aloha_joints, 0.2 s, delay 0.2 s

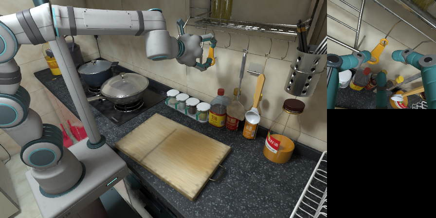R joints -71 -8 14 95 61 21 24, 198 671 1243, 0 94 -35, 100 0 0, 50, tips 0 -34 179, 30 17 179, -30 17 179. Camera 673 1 1538, -62 53 -58, 69 72 -8
[-1.233, -0.146, 0.251, 1.653, 1.058, 0.367, 0.424, 0.27, 0.000, -0.034, 0.179, 0.030, 0.017, 0.179, -0.030, 0.017, 0.179]

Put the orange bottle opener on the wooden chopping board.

[-1.271, -0.031, 0.248, 1.551, 1.048, 0.328, 0.443, 0.22, 0.000, -0.029, 0.179, 0.026, 0.014, 0.179, -0.026, 0.015, 0.179]
